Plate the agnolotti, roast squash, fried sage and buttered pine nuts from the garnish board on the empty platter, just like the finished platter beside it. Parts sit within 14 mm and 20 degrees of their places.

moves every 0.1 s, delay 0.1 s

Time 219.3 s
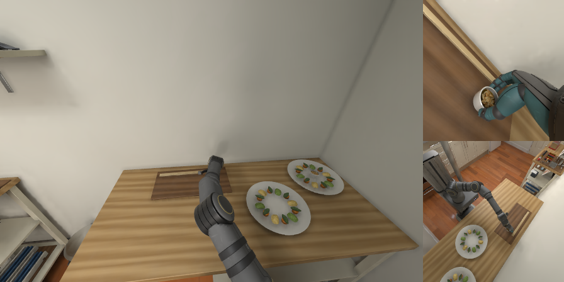C531 R503659418500600500490500600046t513509604i520567605m506567605e506593316

Rt500507500i500498500m500498500
hold
Rt500506500i499496500
Rm500497500
Rm500497499
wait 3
R501498500
R501494500
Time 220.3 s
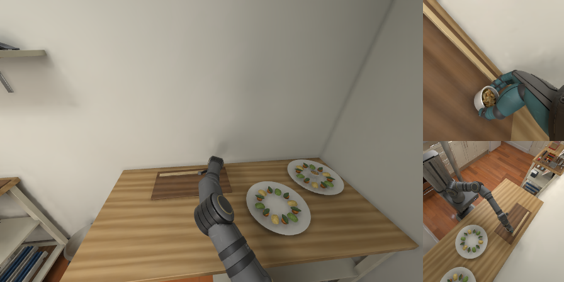C531 R503660418500600500491500600044t512510605i520566605m505567605e506593316

R501485499
R505477498
R519474490
R537475482e506469487
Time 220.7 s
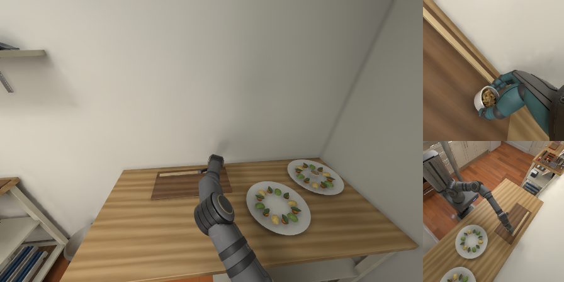C531 R504656418500600500491500600044t512510605i520566605m505567605e506592316

R552482473
R562489468
R566496466
R568499465
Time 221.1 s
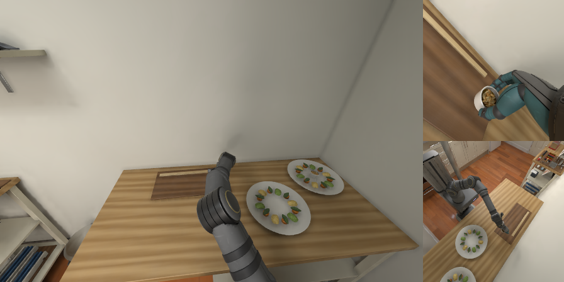C531 R518650411500600500491500600044t512510605i520566605m505567605e510580311

R568500465e530472490
R568500464e530476491
R568499465e530480492
R568499465e531483493
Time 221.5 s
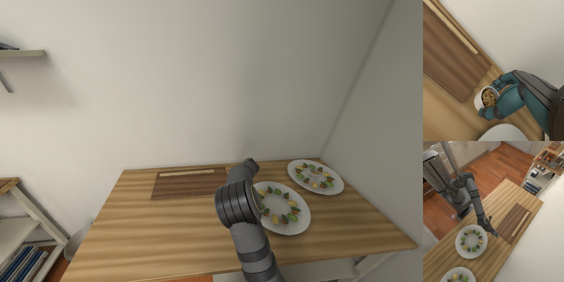C531 R541649399500600500491500600044t512510605i520566605m505566605e520569307

R568500465e530487495
R567501465
R566503466
R564506467
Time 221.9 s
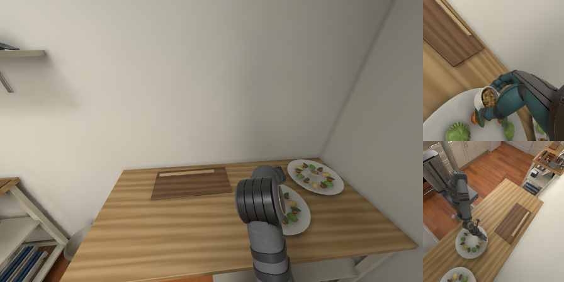C531 R564650387500600500491500600044t512510605i520566605m505566605e531564305

R554513472
R542519478
R525522488
R512520494
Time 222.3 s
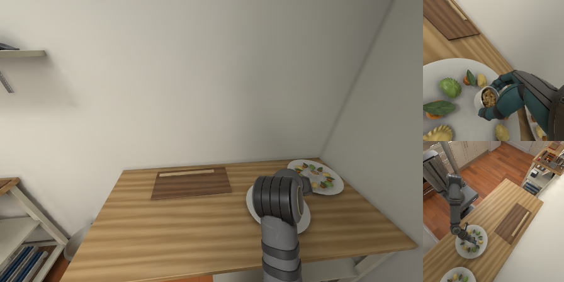C531 R583653378500600500491500600044t512510605i520566605m505566605e539564307

R504516499
R501510500
R500506500
hold
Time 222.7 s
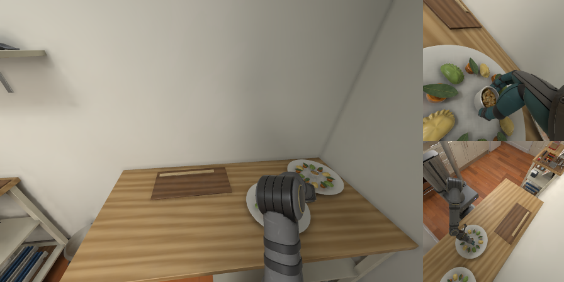C531 R586659376500600500491500600044t512510605i520566605m505566605e542567310

hold
hold
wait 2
Rt501506500i500497500m499498500
R499500500
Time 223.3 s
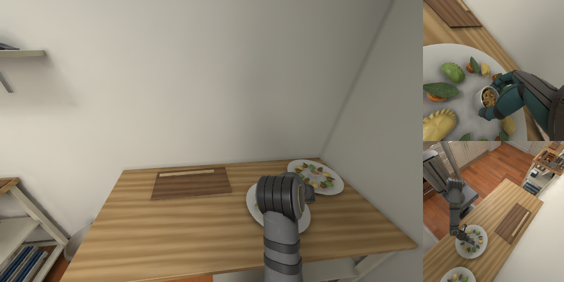C531 R586660376500600500491500600044t512510605i520566605m505566605e542567310

hold
hold
hold
hold
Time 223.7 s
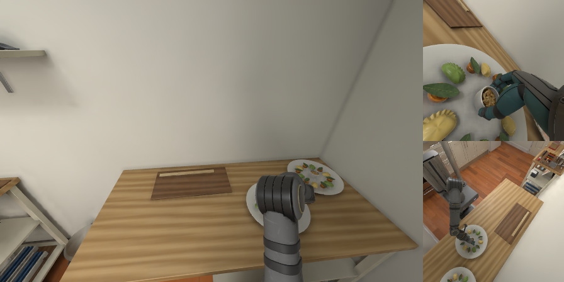C531 R585660376500600500491500600044t513510605i520567606m504567605e542567310

R500499500t500503500i500498500m500499500
Rt499500500i500500501m501500500
Rt500499500i500501500m500501500
Rt500498500i500502500m500502500
R500499501t500498500i500502499m499503500
R500497501t500497500i500503500m500503500
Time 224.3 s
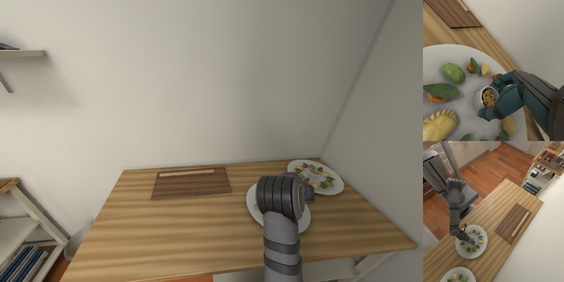C531 R585660376500600500491500600047t513509605i520568606m505568606e542567310

R500488500t500492500i500509500m500509500e495497496
R502476499t500487500i500514500m501513500
R508461496500498500500m501512499
R518449492500496500500
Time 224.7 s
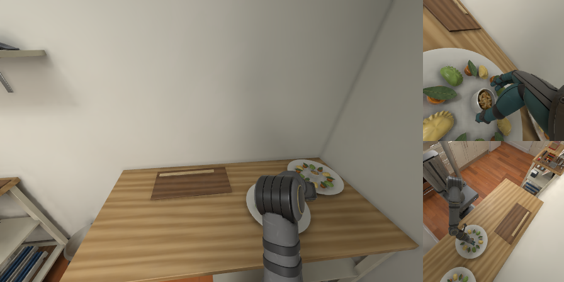C531 R586655376500600500491500600068t512499605i520579606m505579606e541566309

R532446484500493500500
R544448478499490500500m500501500
R552452473499489500500
R555456472499489500500
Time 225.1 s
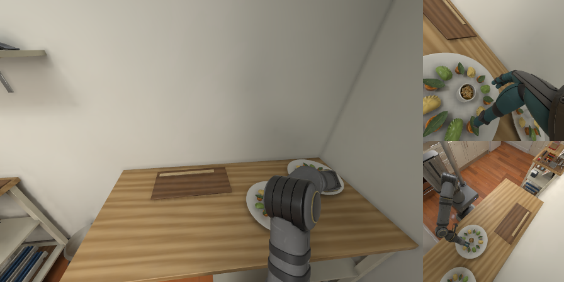C531 R596637371500600500482500598076t512495605i520583606m505584605e544562303

R550462474500490500500e528508504
R542469479500492500500
R531478485
R521485490
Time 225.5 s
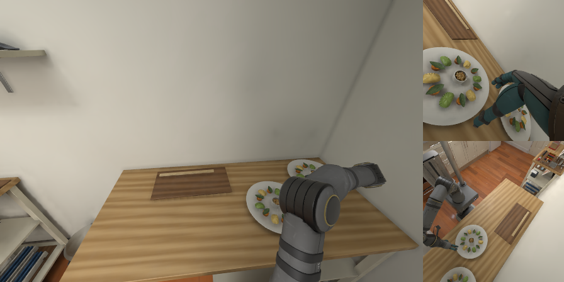C531 R613624362500600500471500596076t512495605i520583606m505584605e553563304

R513491494
R508494496
hold
hold
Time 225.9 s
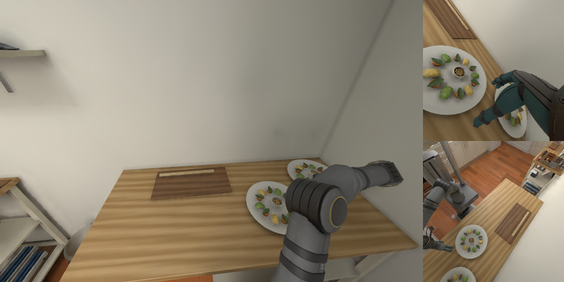C531 R617621360500600500470500596076t512495605i520583606m505584605e557565304

hold
hold
hold
hold
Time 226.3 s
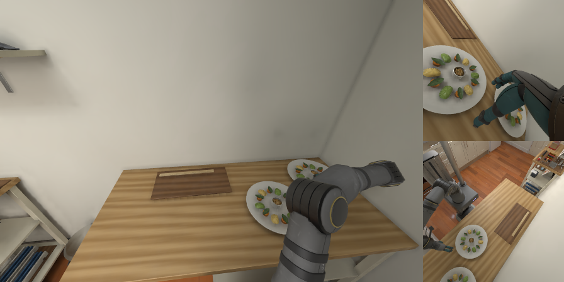C531 R617621360500600500470500596076t512495605i520583606m505584605e557565304

hold
hold
hold
hold
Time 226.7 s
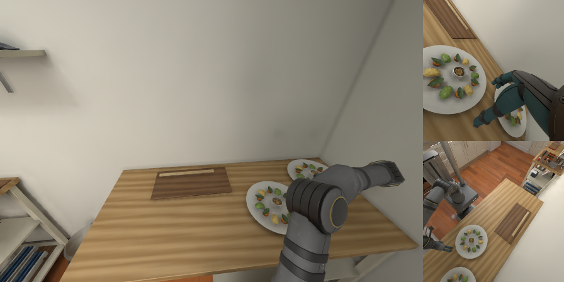C531 R617621360500600500470500596076t512495605i520583606m505584605e557565304

done
